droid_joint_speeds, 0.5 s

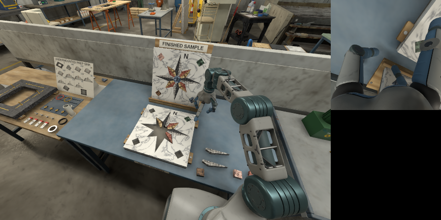R joints 38 -64 51 53 -1 75 -48, 652 128 74, 1 1 -100, 26 97 1, 54, tips 0 -37 157, 124 0 138, 0 36 157, -123 0 139. Torso joints 562. Base. Camera 16 187 694, 65 21 -73, 30 -95 0

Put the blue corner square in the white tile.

[-0.32, 0.69, 0.31, -0.45, 0.04, 0.14, -1.23, 0.66, 0.000, 0.000, 0.000, 0.000, 0.000, 0.000, 0.000, 0.000, 0.000, 0.000, 0.000, 0.000, 0.000, 0.000, 0.000, 0.000]
